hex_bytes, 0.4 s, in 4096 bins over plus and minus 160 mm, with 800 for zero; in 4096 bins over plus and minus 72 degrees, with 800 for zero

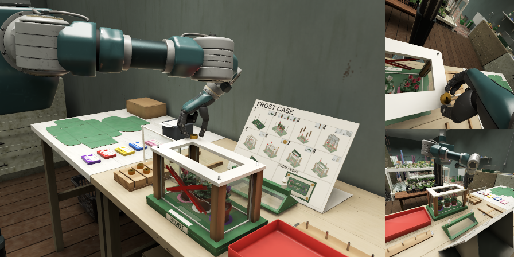R 9 352 1052, 1 100 0, -100 1 -6, 31, tips 15 24 125, 24 70 125, 6 70 125, -10 40 66, -21 39 60. Base. Camera 565, 0 30 95, 100 -1 0

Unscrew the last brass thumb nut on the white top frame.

80B7F6806805805CBCBF77FD8338058017F78038007E37FF8028018127FC8017F2800800800
